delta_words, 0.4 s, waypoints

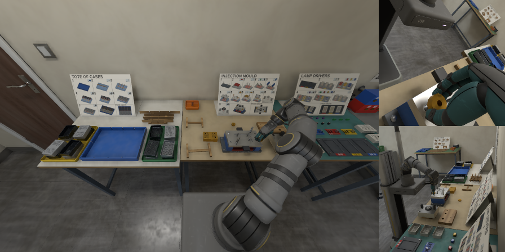R 396 569 414, 0 100 -2, -93 -1 -36, 19, tips 12 23 104, 19 53 105, 6 55 105. Base. Head 0 48. Camera 675, 0 74 67, 100 0 0

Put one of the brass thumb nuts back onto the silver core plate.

R down 3 close 15t503517495i499493498m500492497 B500501500 E501501
